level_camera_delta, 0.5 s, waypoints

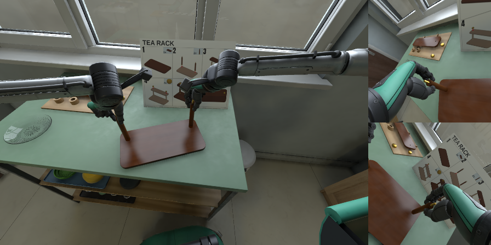R 41 360 403, -1 100 1, -49 -1 87, 10, tips 15 34 124, 24 57 126, 6 60 125, -10 40 59, -21 39 54. L -211 359 331, 0 100 1, 71 1 -70, 10, tips 15 -34 124, 24 -58 126, 6 -60 125, -10 -41 58, -21 -40 53. Base. Head -11 41. Camera 492, 2 75 66, 100 -3 0

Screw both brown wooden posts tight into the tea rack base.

R500500500500512500490t502519493i498490496m499491496r500502497l499502498 L500500500500500500490t502482494i498510497m500506497r500499499l500499499 B500500500
